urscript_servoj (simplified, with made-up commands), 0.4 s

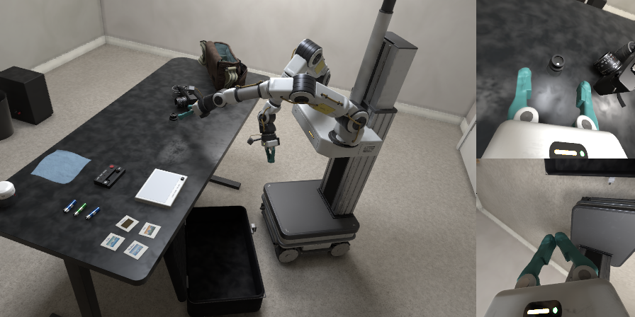R joints -50 44 -19 122 -91 -40 -58, 319 83 643, -11 49 -87, 18 -85 -50, 0. L joints 8 57 40 72 133 -9 10, 686 -46 821, 68 -45 -57, -55 -84 0, 72. Torso joints 473. Camera 815 1239 1578, -23 -76 -61, -97 21 10
right: servoj([-0.8658, 0.7610, -0.3322, 2.1355, -1.5860, -0.6966, -1.0208])
right: rq_move(255)
left: servoj([0.1464, 0.9946, 0.7027, 1.2651, 2.3259, -0.1508, 0.1822])
left: rq_move(0)
set_torso([0.473])

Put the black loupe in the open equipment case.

right: servoj([-0.8656, 0.7619, -0.3318, 2.1355, -1.5848, -0.6963, -1.0220])
left: servoj([0.0417, 1.2430, 0.7714, 0.9321, 2.2894, -0.2417, 0.0739])
left: rq_move(44)
